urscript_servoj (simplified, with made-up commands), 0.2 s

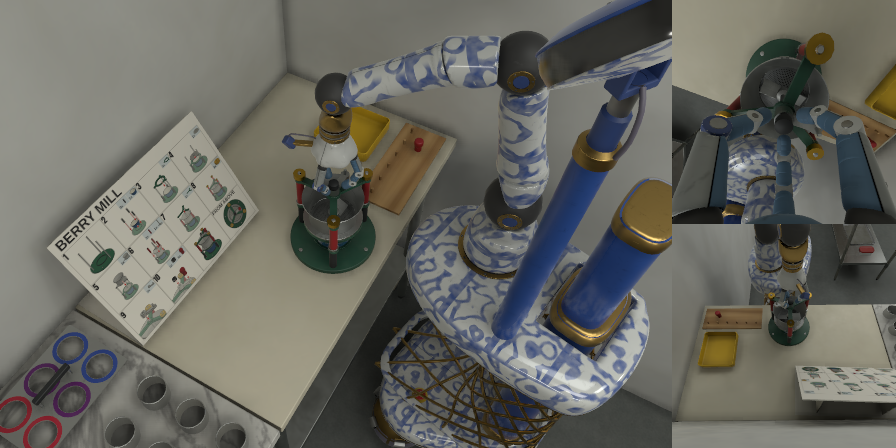R joints -25 5 2 115 0 59 112, 384 169 209, 1 0 -100, 10 -99 0, 34, tips 0 -25 146, 22 12 146, -21 12 146. Torso joints 558. Base. Camera -158 788 1222, 38 -44 -82, -75 -66 1
servoj([-0.4389, 0.0809, 0.0435, 2.0117, -0.0062, 1.0351, 1.9530])
rq_move(195)
set_thumb([0.000, -0.025, 0.146])
set_index([0.022, 0.012, 0.146])
set_middle([-0.021, 0.012, 0.146])
set_torso([0.558])
set_base([0.000, 0.000, 0.0000])

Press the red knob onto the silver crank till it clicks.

rq_move(194)
set_index([0.022, 0.013, 0.146])
set_middle([-0.022, 0.012, 0.146])
set_base([0.000, 0.000, -0.0001])
